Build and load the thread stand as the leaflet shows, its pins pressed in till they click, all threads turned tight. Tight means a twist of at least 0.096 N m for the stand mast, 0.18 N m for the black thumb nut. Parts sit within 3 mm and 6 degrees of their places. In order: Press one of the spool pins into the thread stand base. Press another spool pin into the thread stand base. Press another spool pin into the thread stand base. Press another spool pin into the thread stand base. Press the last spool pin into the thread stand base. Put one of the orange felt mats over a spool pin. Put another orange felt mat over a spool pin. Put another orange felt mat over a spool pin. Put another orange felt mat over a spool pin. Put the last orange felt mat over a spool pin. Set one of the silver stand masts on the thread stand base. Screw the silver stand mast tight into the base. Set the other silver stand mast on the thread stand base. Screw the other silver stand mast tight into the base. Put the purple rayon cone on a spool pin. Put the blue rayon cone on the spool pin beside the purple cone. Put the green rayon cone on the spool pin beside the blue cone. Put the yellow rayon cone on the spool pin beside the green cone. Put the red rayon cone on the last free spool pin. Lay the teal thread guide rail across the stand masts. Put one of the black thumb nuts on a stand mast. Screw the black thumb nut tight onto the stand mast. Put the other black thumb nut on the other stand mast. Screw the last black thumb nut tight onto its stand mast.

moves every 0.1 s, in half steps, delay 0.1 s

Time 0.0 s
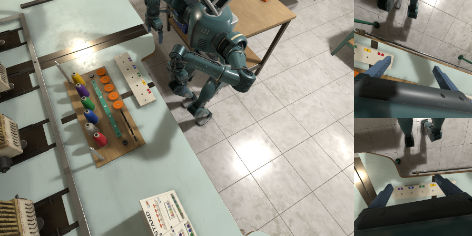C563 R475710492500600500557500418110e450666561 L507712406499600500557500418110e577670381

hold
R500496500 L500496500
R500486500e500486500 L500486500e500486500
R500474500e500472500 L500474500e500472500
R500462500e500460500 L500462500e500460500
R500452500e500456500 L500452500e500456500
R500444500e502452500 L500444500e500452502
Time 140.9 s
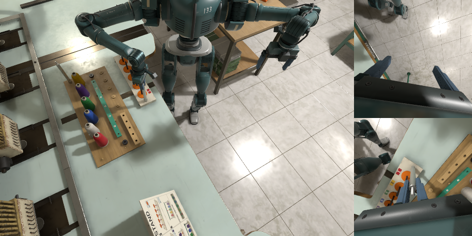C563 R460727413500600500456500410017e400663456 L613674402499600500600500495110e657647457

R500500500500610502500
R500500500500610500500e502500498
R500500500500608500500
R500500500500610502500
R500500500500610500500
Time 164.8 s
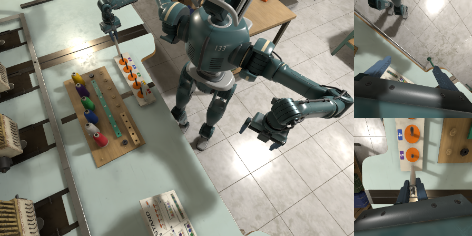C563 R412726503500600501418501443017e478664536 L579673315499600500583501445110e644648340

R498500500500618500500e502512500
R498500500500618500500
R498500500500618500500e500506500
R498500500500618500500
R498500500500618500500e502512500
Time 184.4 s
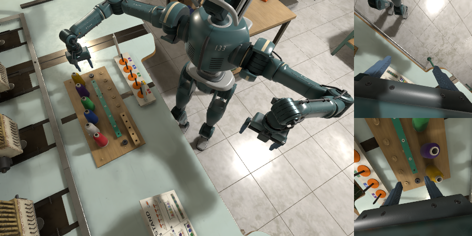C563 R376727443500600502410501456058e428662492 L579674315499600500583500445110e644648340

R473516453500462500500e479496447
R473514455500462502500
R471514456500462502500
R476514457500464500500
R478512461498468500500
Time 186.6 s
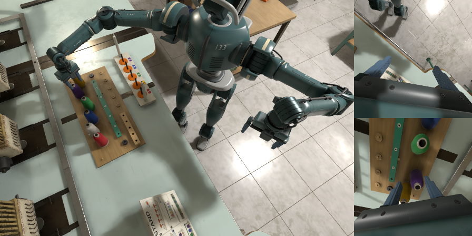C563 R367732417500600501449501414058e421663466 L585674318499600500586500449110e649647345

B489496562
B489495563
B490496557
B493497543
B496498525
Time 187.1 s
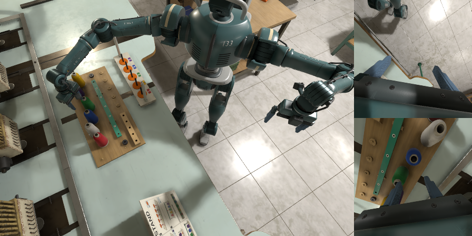C563 R376732385499600501468501405058e420663444 L610674332499600500595501467110e667647372

hold
hold
hold
hold
hold
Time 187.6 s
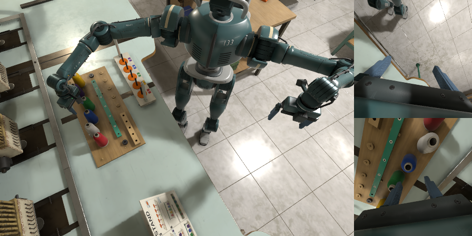C563 R377732383499600501469501405058e419663442 L612674333499600500595500469110e668647374

hold
hold
R495500512500502500500
R488498529500506500500
R477498551500510500500
R470498568500512500500
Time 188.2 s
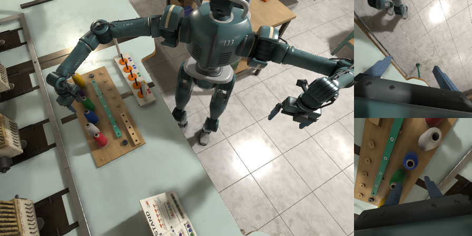C563 R375731388499600501466501406058e419663446 L612674333499600500595501469110e668647374

R461498586500514500500
R457496595500516500500
R456496599500518500500
R456498599500518500500
R459502588500516500500
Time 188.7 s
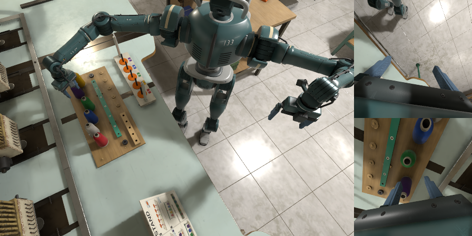C563 R364731412500600501453501412058e419662460 L612674333499600500595501469110e668647374

R466508574500514500500
R475510554500510500500
R484510535500506500500
R493506516502504500500
R498504506
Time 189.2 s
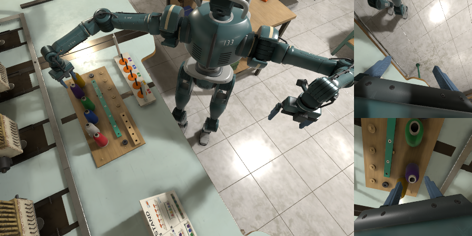C563 R358732425500600501445501416058e419663464 L612674333499600500595501469110e668647374

hold
R500500500
R500502500
R500512500
R500526500498500502500
R500536500
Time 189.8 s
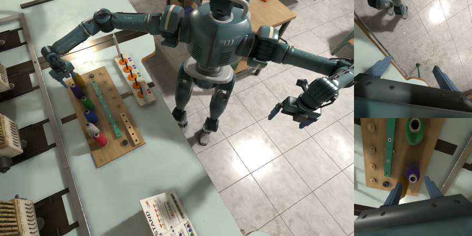C563 R358734425500600501445501416058e419663464 L612674333499600500595501469110e668647374

R500540500
R500538498
R500532500
R500518502
hold
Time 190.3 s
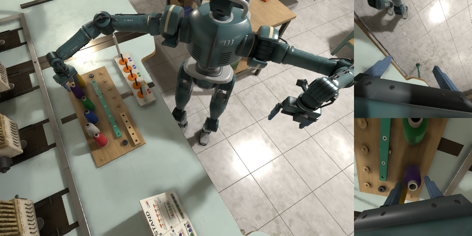C563 R358743425499600501445500416058e419665461 L612674333499600500595501469110e668647374

hold
R500500500500500500497
hold
R500500500500500500497
hold
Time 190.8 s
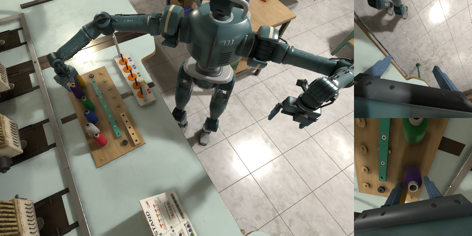C563 R358744425499600501445500416053e419665461 L612674333499600500595500469110e668647374

R500500500500500500497
hold
R500500500500500500497
hold
R500500500500500500497
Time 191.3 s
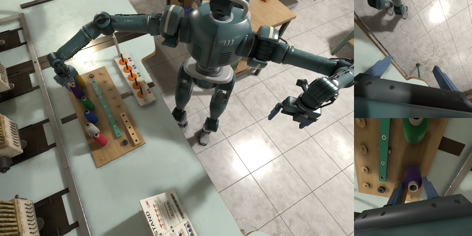C563 R358743425499600501445500416046e419665461 L612674333499600500595500469110e668647374

hold
R500498500
R500486500
R500468498
R500444500
R500426500
R500408500
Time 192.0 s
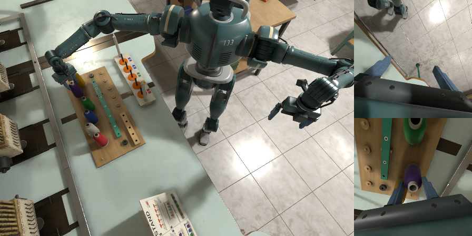C563 R358736425499600501445500416046e420663465 L612674333499600500595500469110e668647374

R500398498
R500404498
R502420500
R500444500
R500462500
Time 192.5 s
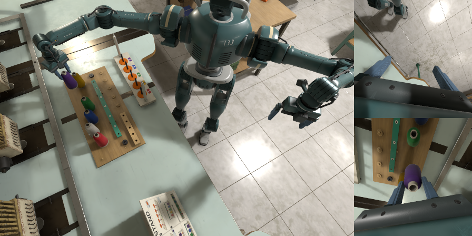C563 R358713425499600501445500416046e420660467 L612674333499600500595500469110e668647374

R500480498
hold
hold
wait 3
R502502500
hold
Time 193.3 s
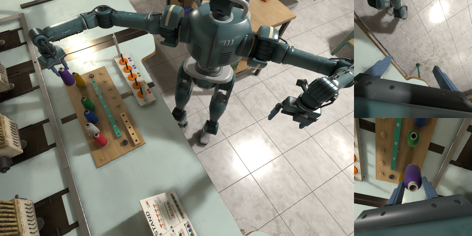C563 R358710425499600501445500416046e420660467 L612674333499600500595500469110e668647374

hold
hold
B502502495
B509508482
B519517463
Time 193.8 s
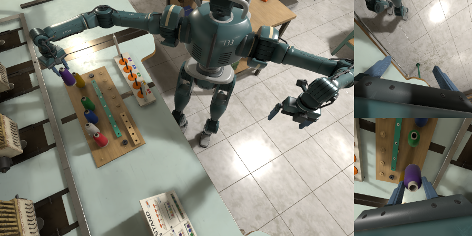C563 R358710426499600501444500417046e420660467 L611673332499600500595500468110e668647374

B527524447
B532527438
B532527438
B528524444
B520518459
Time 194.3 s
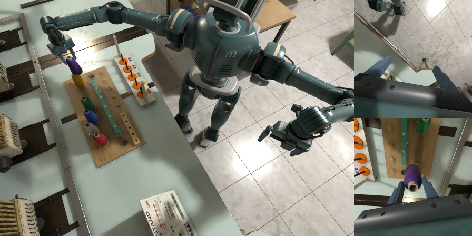C563 R365710448499600501428500431046e435660476 L592674303499600500586500449110e656647331

B510510479
hold
hold
hold
hold
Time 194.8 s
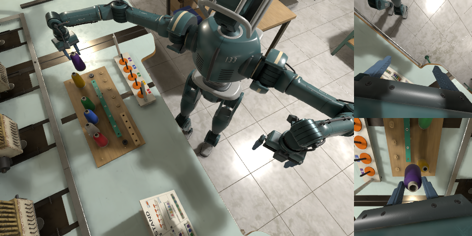C563 R367710452499600501425500433046e437660477 L588673299499600500584500445110e654647324

hold
hold
hold
R510500507
R525500519
R542498532500502500500
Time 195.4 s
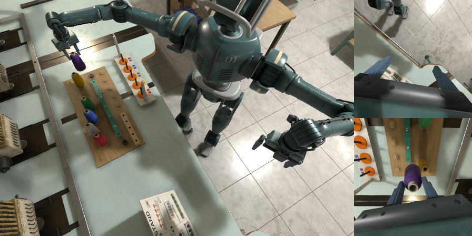C563 R368710453499600501425500433046e439660480 L588674299499600500584500445110e654647324

R557498543500504500500
R569500552
R580500560500504498500
R584502563500504498500e575504580
R586504565500504498500e578506574
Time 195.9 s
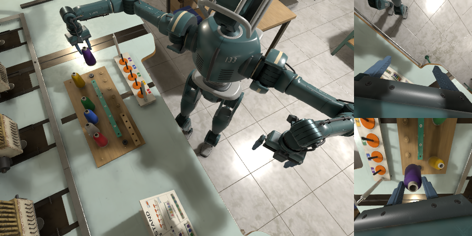C563 R385710466499600501424500436046e454660500 L588674299499600500584500445110e654647324

R586508565500504498500e584506567
R584510563500504498500e585506557
R584512563500504498500e589506551
R582514561500504498500e589506543
R573518554500504500500e578504534
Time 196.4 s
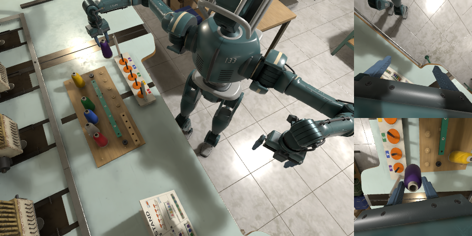C563 R407713482500600501421501438046e476662515 L588673299499600500584500445110e654647324

R559520545500504500500e567506524
R542518532
R527510518
R513508509
R504502504
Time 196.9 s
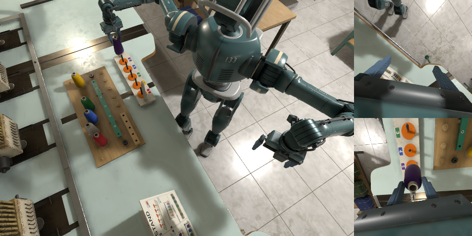C563 R419717491500600501420500440046e488663519 L588674299499600500584500445110e654647324

hold
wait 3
R498498500
R498496500
hold
hold
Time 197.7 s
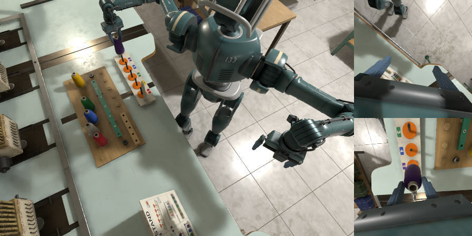C563 R419717492500600501420501440046e487663519 L588674299499600500584500445110e654647324

hold
R500514500
R502528500
R502534500
R502534502
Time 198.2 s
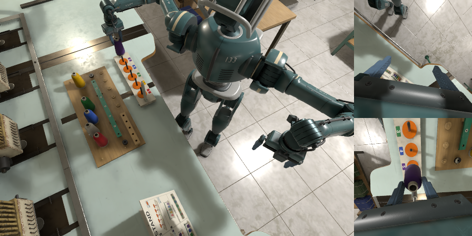C563 R419721491500600501420501440046e488663519 L588674299499600500584500445110e654647324

R500542502e498518498
R500552500
R500560498
R500558500
R500544500
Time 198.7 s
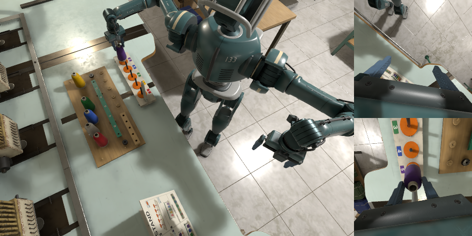C563 R419735492500600501420501440046e487667519 L588674299499600500584500445110e654647324

R500528500e498514498
R500514500e498512498
Re500502500
hold
hold
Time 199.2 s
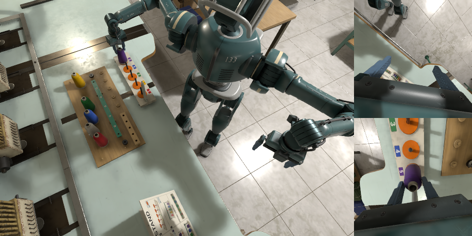C563 R419739492500600501420500440046e486668519 L588674299499600500584501445110e654647324

R500500500500500500512
hold
hold
hold
R500498500
R500486500
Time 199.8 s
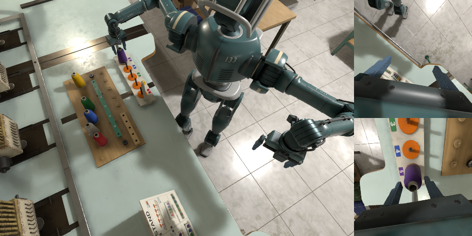C563 R419739492500600501420500440058e486668519 L588674299499600500584501445110e654647324

R500470498
R498448492e498490500
R493436478e492490498
R483446449500496498500e469492492
R475468417500492498500e445492483
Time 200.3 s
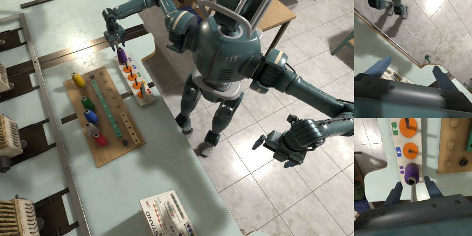C563 R418728489500600501420500440058e484665518 L588673299499600500584500445110e654647324

R470490400500490500500e426496472
R468500396500490500500e422496466
R468504394500490500500e424498462
R468506396500490500500e421498454
R468506396500490500500e421498446
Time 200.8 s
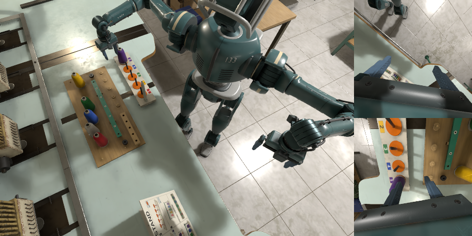C563 R410726463501600501426501433058e465664509 L588673299499600500584500445110e654647324

R468508394500492500500
R468506394498492502500
R470508396498490500500
R468506396500490500500
R468504394500490500500
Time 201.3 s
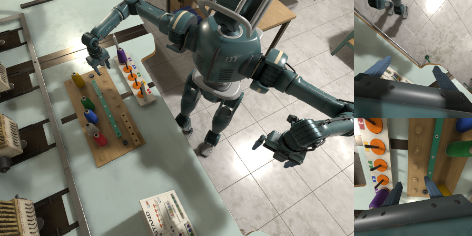C563 R403728438500600501431501428058e449662495 L588674299499600500584500445110e654647324

R468506396500490500500
R468506394498490502500
R468506394498490502500
R468506396500490500500
R468506396500490500500
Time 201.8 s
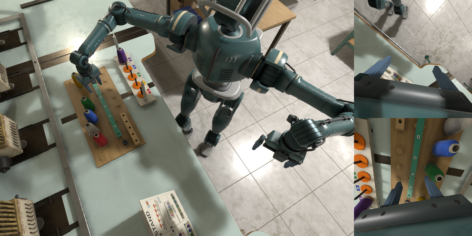C563 R394729408500600501438501421058e433660466 L588674299499600500584500445110e654647324

R470506398500492502500e478496393 Le500502500
R473508409498492502500e486496403
R476510423498492502500
R483514445
R490512465500498500500
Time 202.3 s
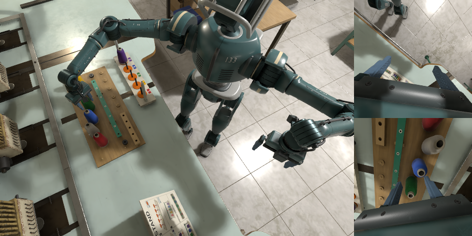C563 R387732385500600501444501417058e430661442 L588674299499600500584500445110e654647324

R493506484
R498502494
hold
hold
R500514502
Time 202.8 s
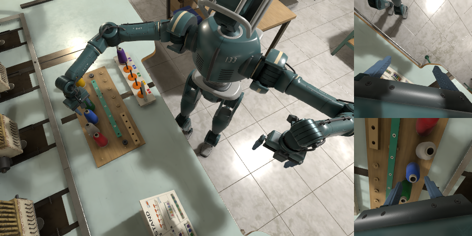C563 R386733382500600501445501417058e430662439 L588674299499600500584500445110e654647324

R500528502
R500538500
R498540498
R500536500
R500530500
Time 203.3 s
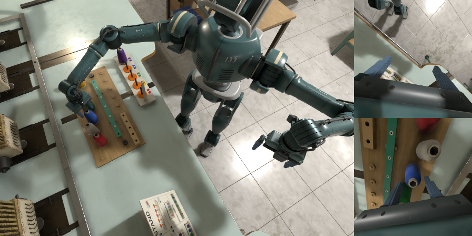C563 R386742382500600501445501417058e431665437 L588674299499600500584500445110e654647324

R500518500500500502500
hold
hold
R500498502500500500497
hold
